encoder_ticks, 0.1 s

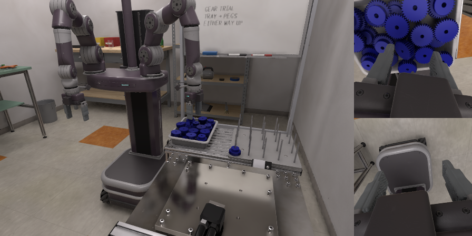R joints -17 22 33 116 0 9 17, 333 -106 131, 0 0 -100, 0 -100 0, 94. L joints 74 18 36 120 -1 4 -3, 133 441 128, 0 2 -100, 94 -35 0, 61. Torso joints 575. Base. Camera 1087 691 524, -87 -31 -39, -33 94 -2
1857,2293,2422,3373,2046,2153,2240,94,2887,2258,2458,3418,2033,2094,2016,61,575,0,0,2048

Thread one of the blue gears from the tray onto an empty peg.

1857,2293,2422,3373,2047,2153,2240,94,2910,2205,2500,3516,2025,2013,1999,63,575,0,0,2048
